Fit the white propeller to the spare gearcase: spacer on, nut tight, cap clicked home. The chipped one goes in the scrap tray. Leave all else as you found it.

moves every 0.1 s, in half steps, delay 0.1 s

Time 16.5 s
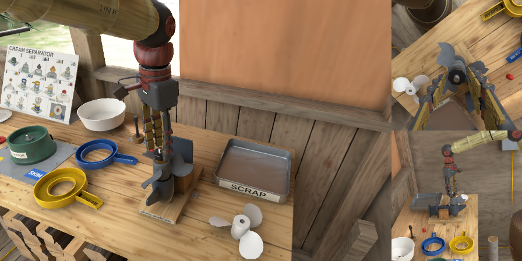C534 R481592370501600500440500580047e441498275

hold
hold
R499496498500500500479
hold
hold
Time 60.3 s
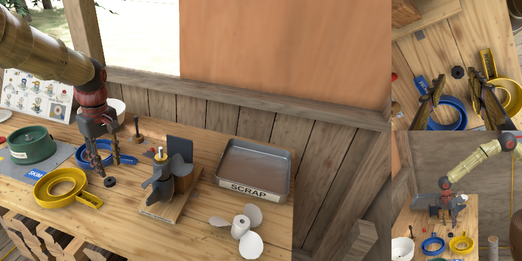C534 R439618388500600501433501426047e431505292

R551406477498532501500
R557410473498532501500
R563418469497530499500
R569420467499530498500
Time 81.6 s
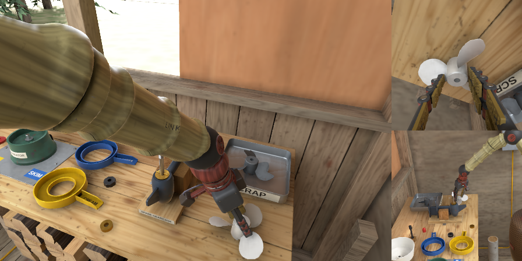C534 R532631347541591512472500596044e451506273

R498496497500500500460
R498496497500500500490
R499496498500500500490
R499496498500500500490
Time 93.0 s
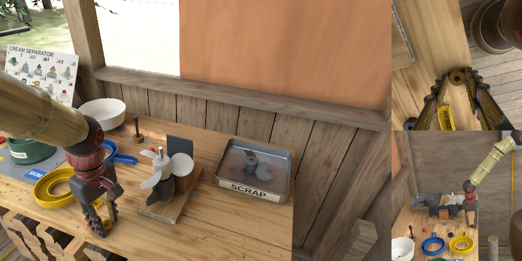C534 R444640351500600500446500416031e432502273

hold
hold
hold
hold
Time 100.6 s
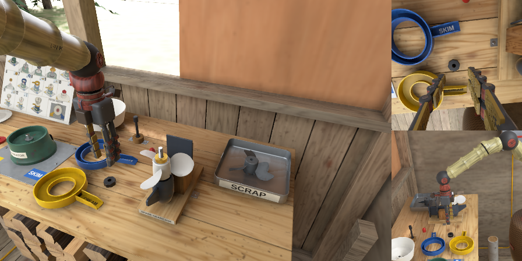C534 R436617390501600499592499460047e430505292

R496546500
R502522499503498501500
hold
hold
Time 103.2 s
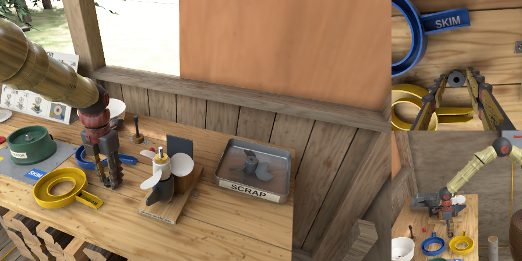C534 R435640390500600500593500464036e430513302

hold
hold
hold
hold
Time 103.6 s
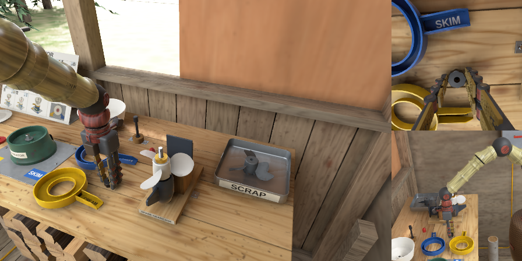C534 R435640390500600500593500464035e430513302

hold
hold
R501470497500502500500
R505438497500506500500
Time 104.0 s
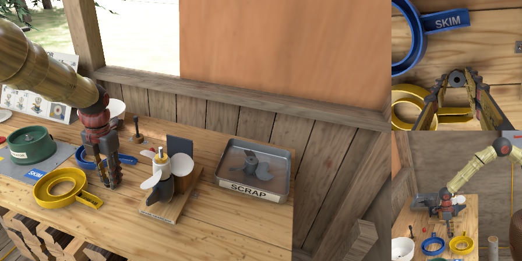C534 R435638390500600500593500463035e430512301

R512410492500508500500
R520400490500510500500
R527396487500510500500
R535398485498510501500
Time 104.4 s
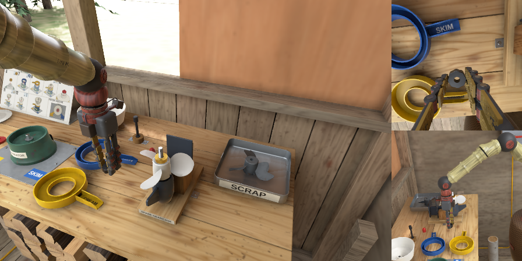C534 R439618389500600501590501457035e431505292

R544404479497510499500
R551408477499512498500
R558412472500512500500
R563416469500510500500
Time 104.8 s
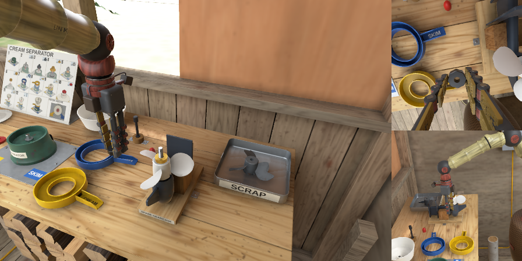C534 R447601385500600500587500450035e433501285

R569422467498510501500
R573428465497512499500
R579438464499512498500
R582448462499510498500
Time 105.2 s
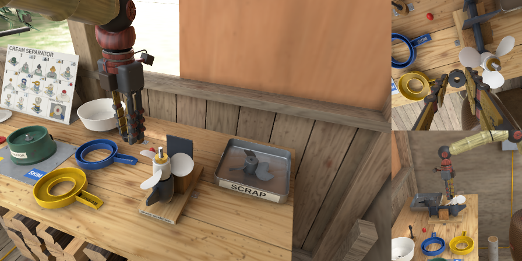C534 R462585378499600500582501443035e436498278

R580468461499508498500
R571488466499508498500
R549512476499508498500
R529530486
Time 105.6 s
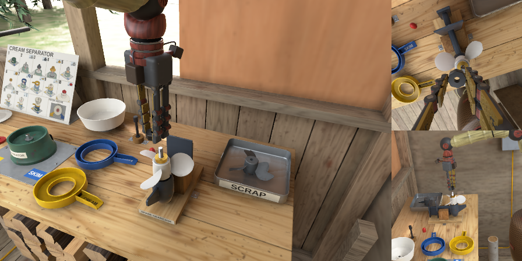C534 R480581370499600500578501438035e440497274

R512532492499502498500
R502524496
R498516497
R498514497
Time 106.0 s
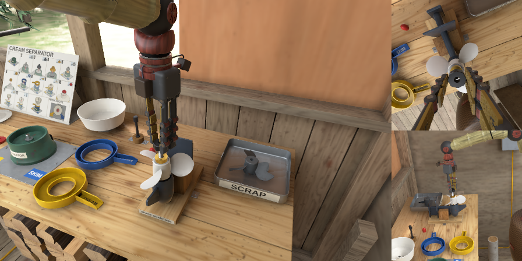C534 R481587370500600499578500437035e441497275

hold
R501504497
hold
hold
R501504497
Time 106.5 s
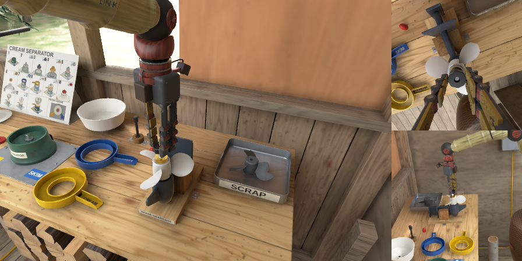C534 R481588370500600500578500437035e441497275

R501510497
R501514497
R501514497500508500500
R501508497500546500500
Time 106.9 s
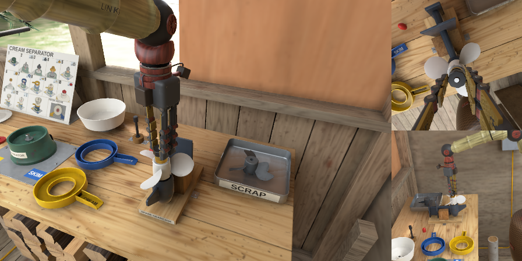C534 R481591370500600500576500435035e441498275

R501502497500588500500
R501502497499608498500
R501502497499610498500
R501502497499612498500
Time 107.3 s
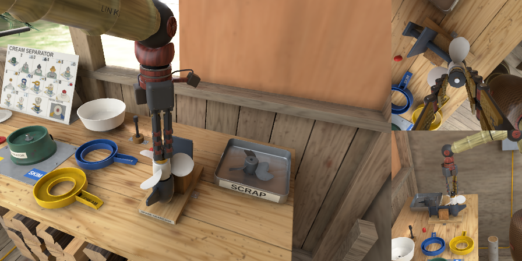C534 R481591370500600500525500403035e441498275

R501502497499612498500
R501502497499612498500
R501502497500612500500
R501502497500612500500
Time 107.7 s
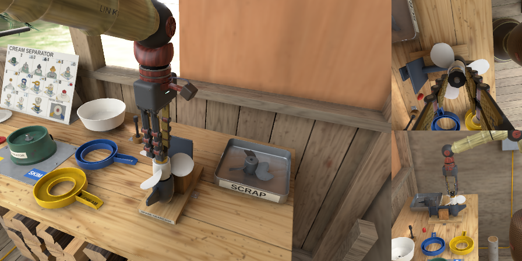C534 R481591369500600500438501422035e441498275

R501502497500612500500
R500502500500612500500
R500502500500612500500
R500502500500612500500
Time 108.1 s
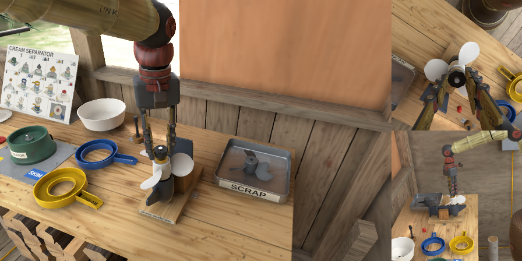C534 R481591369500600500400500493035e441498275

R500502500500612500500
R500502500500612500500
R502502499500612500500
R502502499500612500500
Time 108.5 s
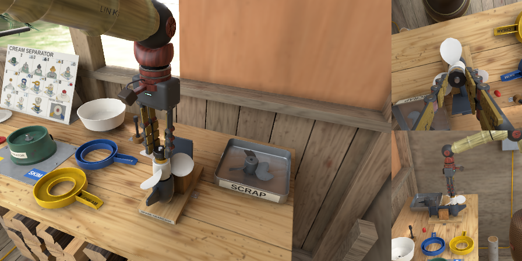C534 R481591369500600500427500568035e441498275

R502502499499612498500
R502502499499612498500
R502502499499612498500
R502502499499612498500
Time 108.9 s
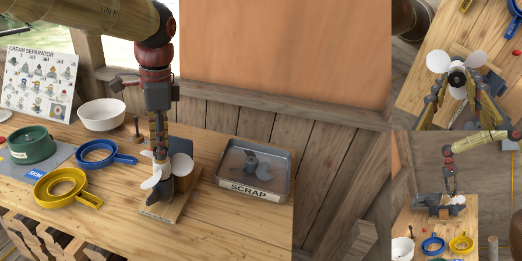C534 R481591369500600500500500600035e441498276

R502502499499612498500
R502502499500612500500
R502502499500612500500
R502502499499612498500
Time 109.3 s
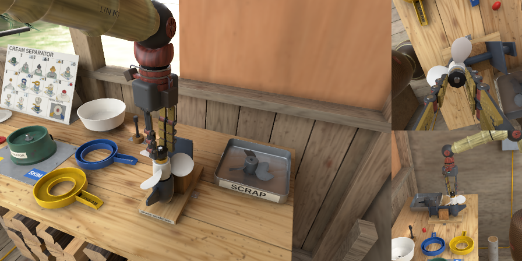C534 R481592369500600500574500568035e441498275

R502502499499610498500
R502502499500610500500
R502502499500604500510
R502502499500568500500
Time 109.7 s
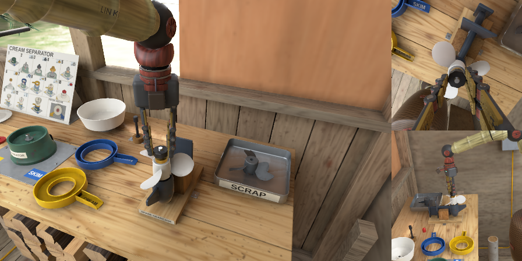C534 R481592370500600500600500503035e441498275

hold
hold
hold
R501498497500500500500
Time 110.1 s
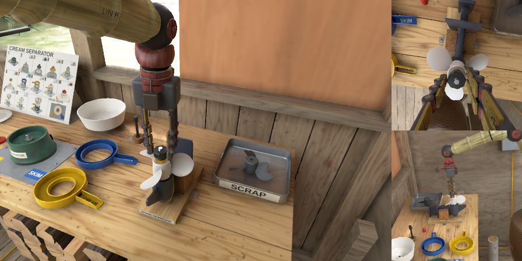C534 R481592370500600500599500483045e441498276

R500496496500494500500
R498496497500454500500
R498496497500412500500
R499496498500392500500
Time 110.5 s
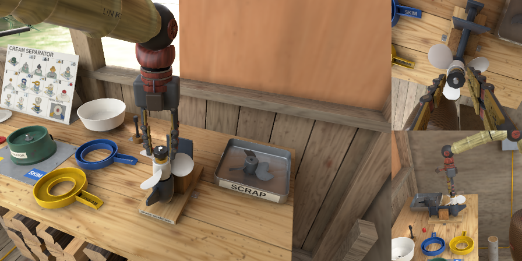C534 R481592370500600500599500516045e441498276

R499498498501390502500
R499498498501390502500
R500498496500388500500
R498496497502388499500
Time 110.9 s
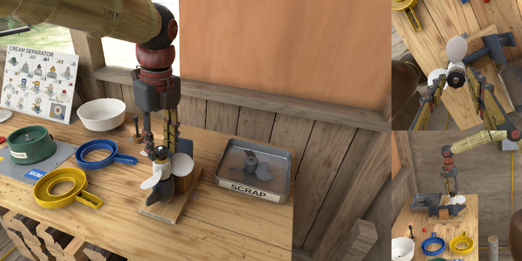C534 R481592370500600499555500584045e441498276

R499496498501390502500
R499496498501390502500
R499498498500388500500
R498498497500388500500
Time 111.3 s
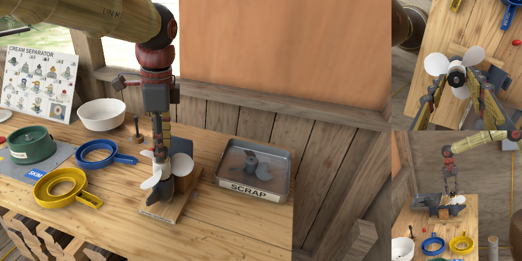C534 R481592370500600500475500597045e441498276

R499496498500390500500
R501496497500390500500
R499496498501388502500
R499498498501388502500
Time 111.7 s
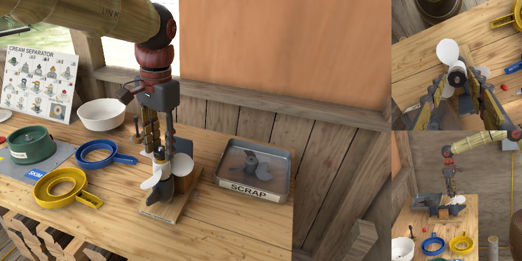C534 R481592370500600500412500548045e441498276

R499498498500390500500
R501496497502390499500
R499496498500388500500
R498496497500388500500
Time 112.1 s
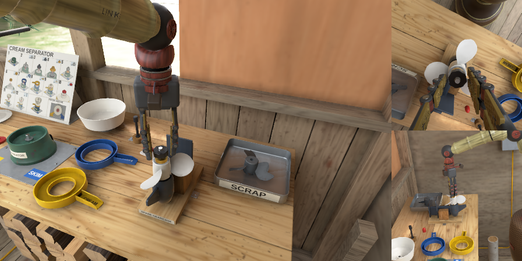C534 R481592370500600500403500478045e441498275

R499498498501390502500
R499498498501390502500
R501496497500388500500
R499496498502388499500
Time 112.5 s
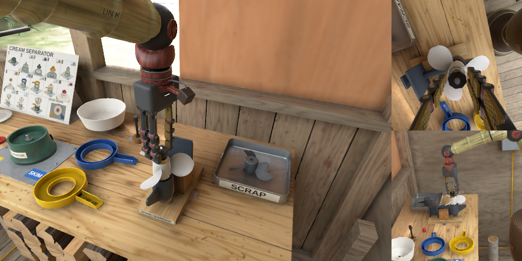C534 R481592370500600500460500408045e441498276

R498496497501390502500
R498498497501390502500
R499498498500388500500
R499496498502388499500
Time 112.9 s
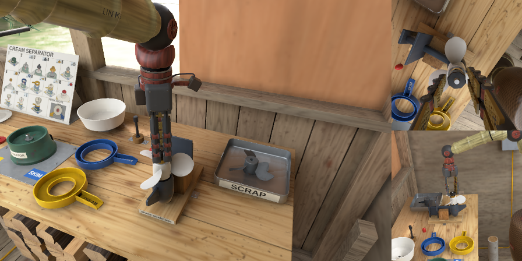C534 R481592370500600500541500409045e441498276

R499496498501398502481
R500496496500436500500
hold
hold
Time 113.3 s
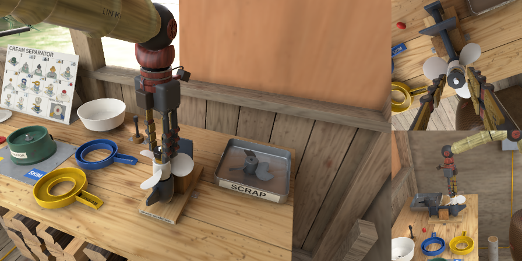C534 R481592369500600500579500439043e441498275

hold
hold
hold
hold
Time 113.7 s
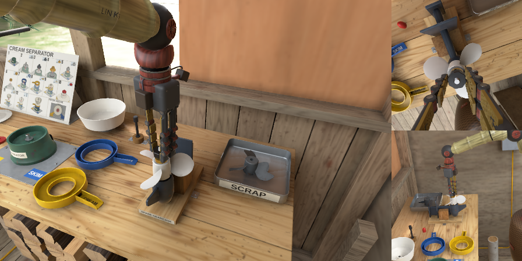C534 R481592370500600500579500439036e441498275

hold
R501498497500546500500
R501498497500592500500
R501498497500610500500
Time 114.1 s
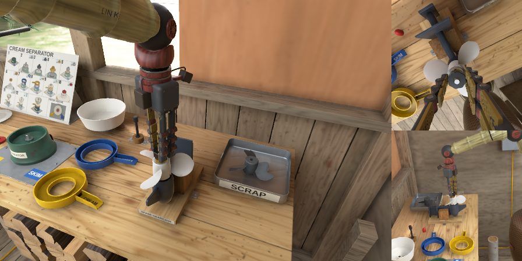C534 R481592370500600500555500416035e441498275

R501498497500612500500
R501498497500612500500
R501498497499612498500
R499498498499610498500
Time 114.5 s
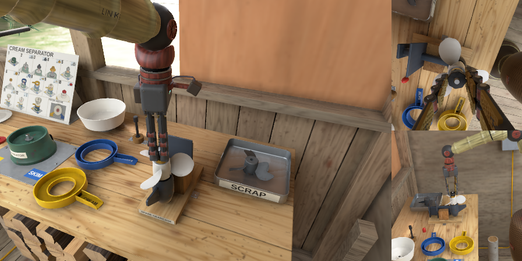C534 R481592370500600500475500403035e441498275

R499498498500610500500
R499498498500612500500
R499498498500612500500
R499498498500610500500
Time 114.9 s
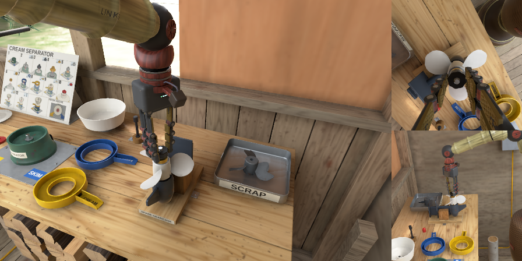C534 R481592369500600500412500453035e441498275

R499498498500610500500
R500498500500612500500
R500498500500612500500
R500498500500612500500
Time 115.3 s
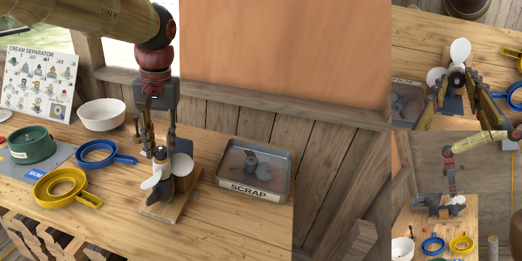C534 R481592369500600500405500533035e441498276

R500498500499612498500
R502498499499610498500
R502498499499610498500
R502498499499612498500
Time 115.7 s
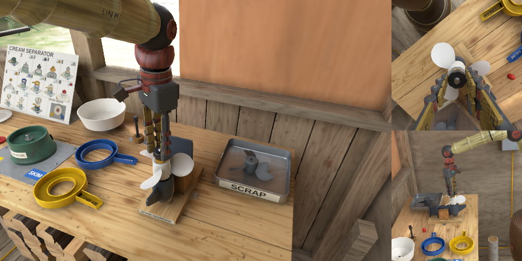C534 R481593369499600500460500592035e441498276

R502498499499612498500
R502498499499610498500
R502498499499610498500
R502498499499612498500
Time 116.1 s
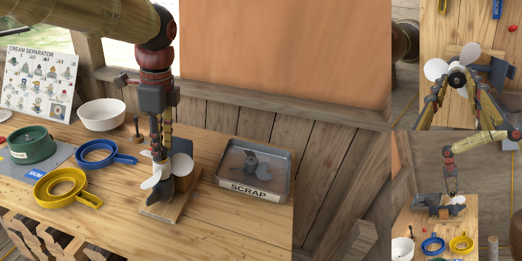C534 R481593369499600500530500595035e441498275

R502498499497612499500
R502498499497612499500
R502498499499610498500
R501498497500610500500
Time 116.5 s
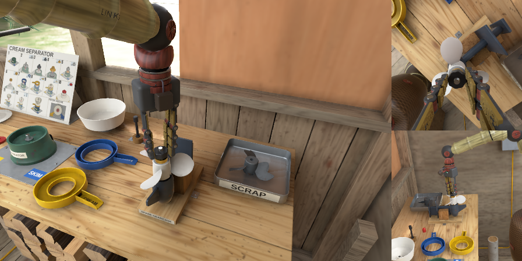C534 R481593370500600500595500533035e441498276

R501498497500604500510
R501498497500566500500
R501496497500524500500
hold
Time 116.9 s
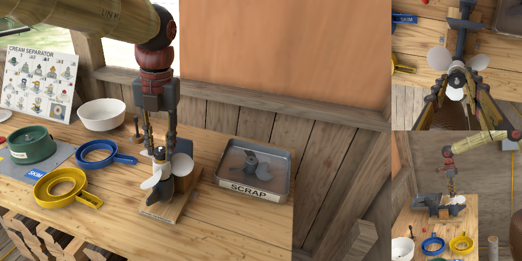C534 R481593370500600500599500483035e441498275

hold
hold
R501498497500492500500
R499498498500454500500
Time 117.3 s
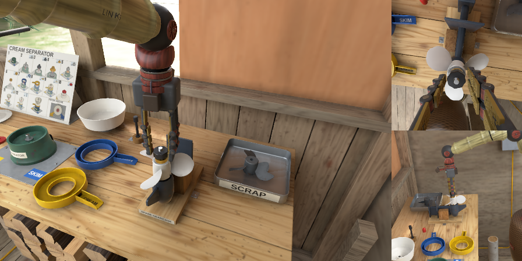C534 R481593369500600500599500485045e441498276

R499498498500412500500
R499496498500392500500
R498496497501390502500
R498496497501390502500
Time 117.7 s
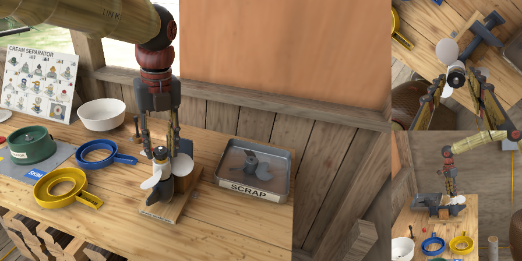C534 R481593370500600500584500554045e441498276

R501496497500388500500
R499496498500388500500
R499498498501390502500
R499498498501390502500
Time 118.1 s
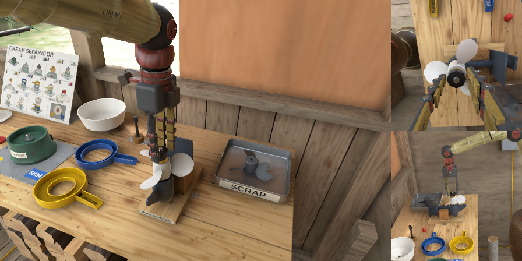C534 R481593370500600500517500599045e441498276

R501496497500388500500
R499496498500388500500
R498498497500390500500
R498498497501390502500
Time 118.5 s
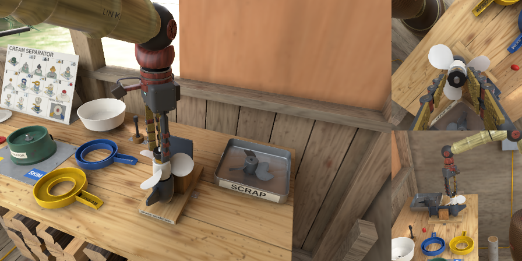C534 R481593370500600499439501579045e441498276

R499496498501388502500
R501496497502388499500
R499498498502390499500
R499496498500390500500
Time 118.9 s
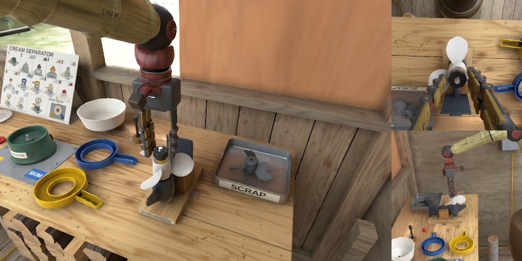C534 R481593369500600500402500518045e441498275

R499496498500388500500
R499498498500388500500
R499498498501390502500
R499496498501390502500
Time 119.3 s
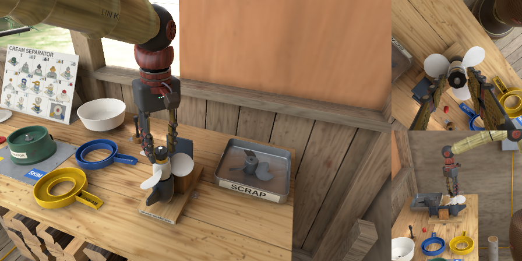C534 R481593370500600500426500432045e441498276

R501496497500388500500
R500496496500388500500
R499496498500390500500
R499498498503390501500
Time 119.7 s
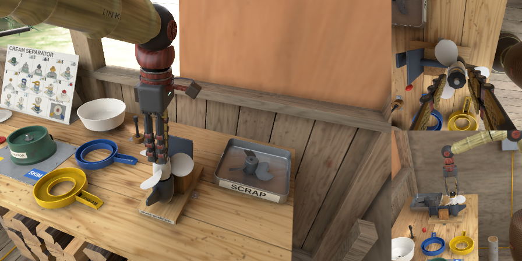C534 R481593369500600500500500400045e441498276

R499498498501388502500
R498496497500388500500
R499496498502398499481
R499498498500436500500
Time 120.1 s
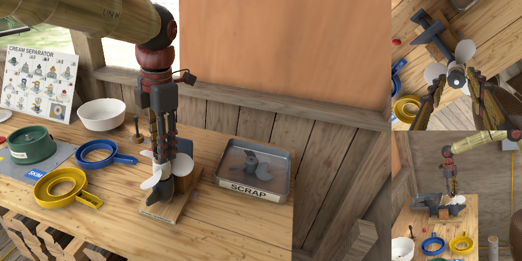C534 R481593370500600500566500425045e441498276

hold
R499496498
hold
hold
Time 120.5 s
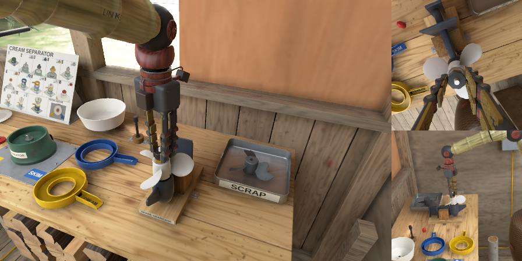C534 R481593370500600500579500439036e441498276

hold
hold
R500496496500546500500
R500496496500592500500
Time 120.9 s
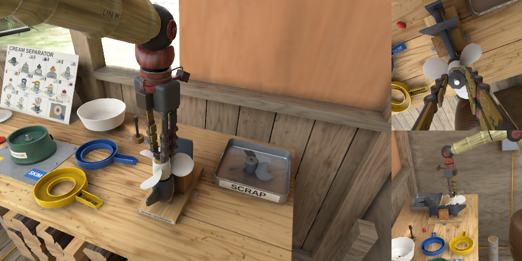C534 R481593370500600500571500429035e441498276

R500496496500610500500
R498496497500612500500
R498496497499612498500
R499496498499612498500
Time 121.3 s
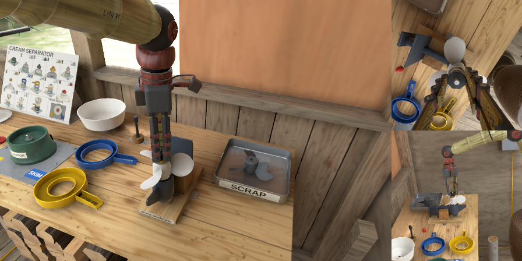C534 R481593369500600500496500400035e441498275

R499496498499612498500
R499496498500612500500
R499496498500610500500
R499496498500610500500
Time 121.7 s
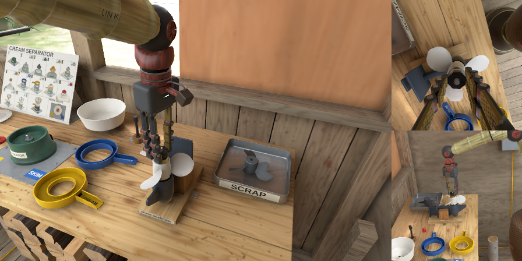C534 R481593369500600500424500435035e441498275

R500496500500612500500
R500496500500612500500
R500496500500612500500
R500496500500612500500
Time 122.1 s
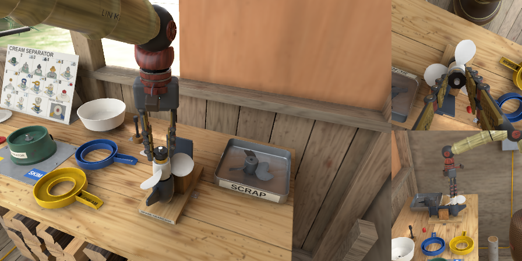C534 R481593369500600500401500513035e441498276

R500496500501610497500
R500496500501610497500
R502496499501612497500
R502496499499612498500
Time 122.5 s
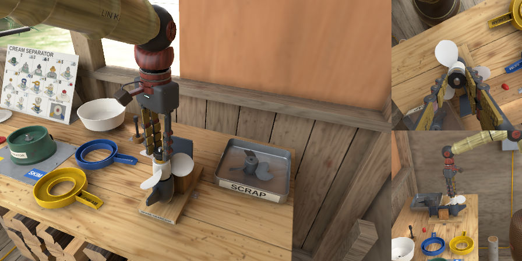C534 R481593369500600500442500581035e441498276

R502496499499612498500
R502496499499610498500
R502496499499610498500
R503496498499612498500
